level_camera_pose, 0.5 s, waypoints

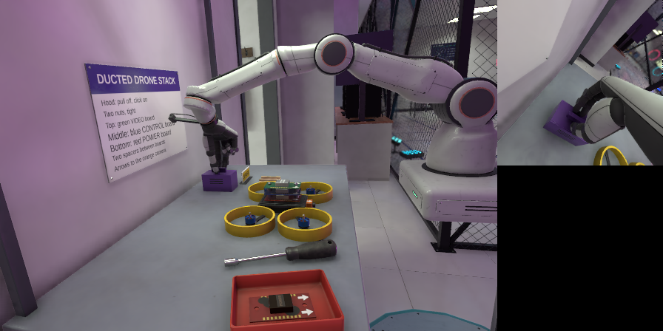R -134 267 1068, 1 100 3, 29 -3 96, 25, tips 21 43 177, 34 90 178, 9 90 178, -14 57 94, -31 56 85. Base. Camera 1215, -2 25 97, 100 8 0
R466567517501600503529497596025t500500500i500500500m500500500r500500500l500500500 B500500500

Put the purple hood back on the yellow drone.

R466567517501600503529497596013t500507500i500493500m500493500r500500501
